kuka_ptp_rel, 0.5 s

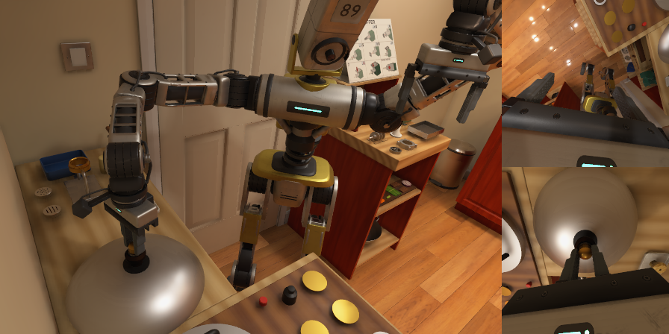R joints 102 46 -106 72 -80 85 -127, 537 -325 122, 0 0 -100, -49 -87 0, 24. L joints -15 141 53 92 142 -107 42, 334 226 431, 0 0 -100, 0 -100 0, 110. Torso joints 417. Base. Camera 1012 -55 656, -84 -8 -53, -16 98 10

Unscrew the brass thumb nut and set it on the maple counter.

R: PTP_REL {A1 -0.39, A2 0.35, A3 1.47, A4 0.38, A5 -0.83, A6 0.78, A7 -18.52}
R: GRIP(0.1)
L: PTP_REL {A1 0.09, A2 -0.07, A3 0.01, A4 0.08, A5 0.02, A6 -0.02, A7 0.04}
